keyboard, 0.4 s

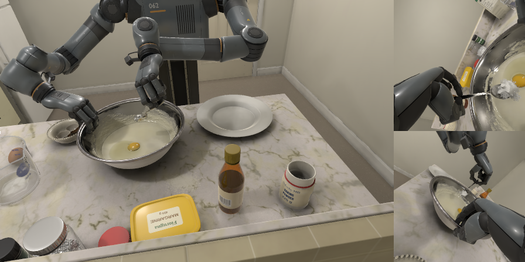R -361 433 613, 21 98 -4, 96 -21 -19, 6, tips 17 40 123, 25 61 124, 6 64 124, -14 66 120. L -121 349 569, 38 87 -32, 20 26 94, 0, tips 17 -34 108, 24 -51 109, 6 -45 66, -13 -41 59. Camera 519, -3 61 79, 100 6 0

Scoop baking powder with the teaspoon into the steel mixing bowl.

R> x6 L> a15 r11 w15 k14 e2 l9
